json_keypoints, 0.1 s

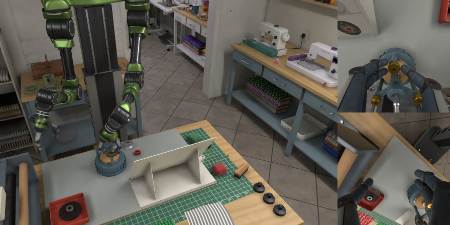R 441 -420 1071, -1 0 -100, -68 73 1, 90, tips 0 -54 146, 12 53 146, -12 53 147. L 580 -142 1002, 0 1 -100, -21 -98 -1, 26, tips 0 23 145, 12 -20 146, -12 -20 147. Base. Camera 1696 -336 1971, -76 35 -55, 42 91 0
{"right": {"points": [442.0, -420.7, 1191.1, 478.3, -460.5, 1070.7, 403.8, -380.1, 1071.5], "thumb": [0.0, -54.0, 145.6], "index": [11.5, 52.6, 146.3], "middle": [-11.5, 52.8, 146.7]}, "left": {"points": [580.3, -143.1, 1121.6, 575.3, -164.5, 1001.4, 584.8, -119.3, 1001.8], "thumb": [0.0, 23.4, 145.5], "index": [11.5, -19.7, 146.3], "middle": [-11.5, -20.0, 146.5]}, "base": [0.0, 0.0, 0.000]}

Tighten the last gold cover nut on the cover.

{"right": {"points": [442.3, -421.1, 1191.0, 478.6, -460.9, 1070.5, 403.9, -380.3, 1071.4], "thumb": [0.0, -54.3, 145.6], "index": [11.5, 52.1, 146.1], "middle": [-11.5, 53.1, 146.7]}, "left": {"points": [580.1, -143.3, 1121.7, 587.2, -162.2, 1001.6, 572.5, -124.1, 1001.7], "thumb": [0.0, 18.4, 145.5], "index": [11.5, -15.7, 146.3], "middle": [-11.5, -15.0, 146.5]}, "base": [-0.1, 0.0, 0.000]}
